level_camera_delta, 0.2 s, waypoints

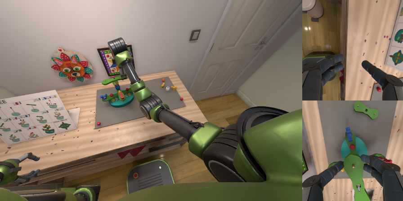R -196 466 574, -3 100 -2, 35 -1 -94, 37, tips 0 -27 145, 12 25 147, -12 29 146. L -577 597 41, -6 97 25, -22 -26 94, 39, tips 0 29 146, 12 -27 146, -12 -27 146. Base. Camera 718, 0 80 60, 100 0 0

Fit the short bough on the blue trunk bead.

R500534500500500500486t500517495i500486496m500485496 L500500500500500500501t500500499i500500500m500500500 B500500500
